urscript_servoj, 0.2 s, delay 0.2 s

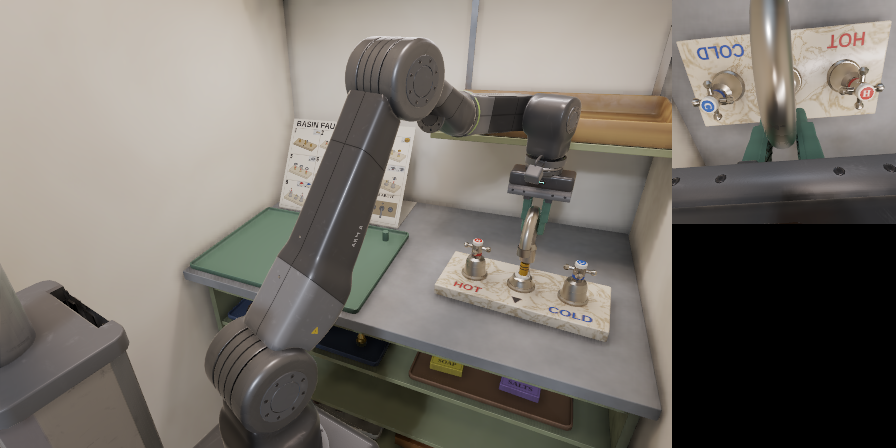R joints 14 44 56 0 80 -19, 635 -214 180, 0 0 -100, -8 100 0, 20. Torso joints 438. Camera -201 -345 609, 70 53 -47, 58 -81 -6
servoj([0.2493, 0.7604, 0.9808, 0.0002, 1.3953, -0.3332])
rq_move(209)
set_torso([0.438])

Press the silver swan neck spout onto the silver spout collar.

servoj([0.2450, 0.7596, 0.9811, -0.0007, 1.3987, -0.3289])
rq_move(236)
